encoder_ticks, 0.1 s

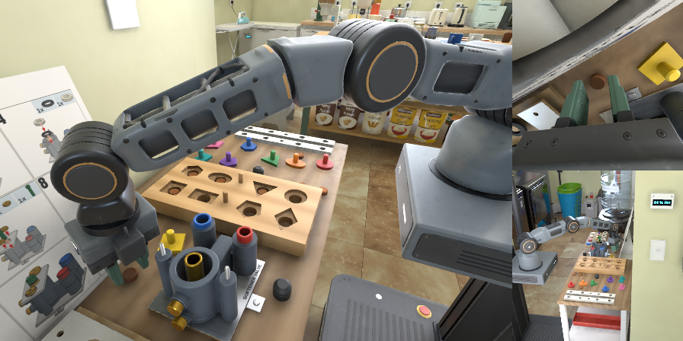R joints -38 73 38 -5 66 61, 577 390 36, 10 -3 -99, -34 -94 0, 29. Torso joints 511. Base. Camera 302 573 380, 30 -79 -54, -93 -36 2
1610,2883,2477,1986,2796,2739,29,511,0,0,2048

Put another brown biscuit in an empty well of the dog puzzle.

1610,2901,2472,1985,2783,2740,29,511,0,0,2048
